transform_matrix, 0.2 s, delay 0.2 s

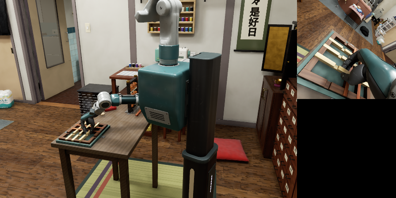R 582 -21 790, 2 1 -100, 95 30 2, 8, tips 16 34 124, 24 56 125, 7 57 125, -11 42 56, -22 42 51. Base. Camera -408 782 1440, 54 -76 -35, -82 -57 -2
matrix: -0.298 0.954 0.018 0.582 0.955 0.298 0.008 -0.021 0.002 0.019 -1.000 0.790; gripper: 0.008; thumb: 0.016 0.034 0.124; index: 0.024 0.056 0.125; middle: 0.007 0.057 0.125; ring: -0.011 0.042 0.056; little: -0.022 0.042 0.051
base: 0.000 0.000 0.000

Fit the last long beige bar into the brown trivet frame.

matrix: -0.298 0.954 0.013 0.582 0.954 0.298 0.002 -0.020 -0.002 0.013 -1.000 0.787; gripper: 0.000; thumb: 0.016 0.042 0.122; index: 0.023 0.052 0.124; middle: 0.006 0.054 0.123; ring: -0.011 0.043 0.056; little: -0.022 0.041 0.051
